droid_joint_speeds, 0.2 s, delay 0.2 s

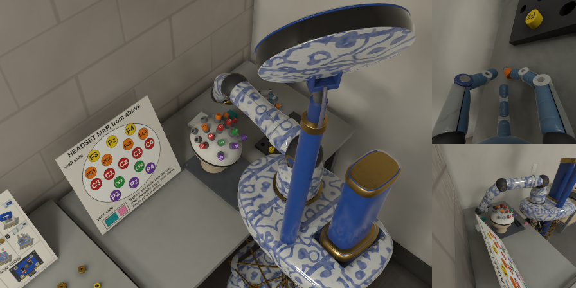R joints 0 85 -18 65 -46 67 -39, 500 -304 777, -37 -82 -43, 17 40 -90, 27, tips 0 -22 147, 18 11 147, -19 11 146. Torso joints 575. Base. Camera -493 748 2331, 49 -37 -79, -61 -79 -1

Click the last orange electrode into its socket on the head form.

[0.00, 0.00, 0.00, 0.00, 0.00, 0.00, 0.00, 0.81, 0.000, 0.000, 0.000, 0.000, 0.000, 0.000, 0.000, 0.000, 0.000, 0.000, 0.000, 0.000, 0.00]
